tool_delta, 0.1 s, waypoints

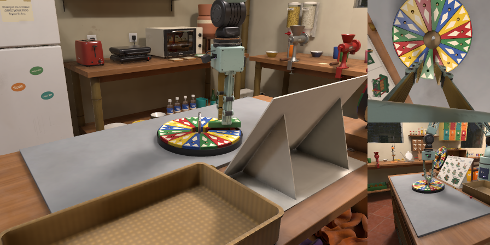R 141 340 1010, 1 100 0, -16 0 99, 39. Base. Camera 431, 0 34 94, 100 1 0

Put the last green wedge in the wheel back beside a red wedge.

R500500503500500501488 B500500500
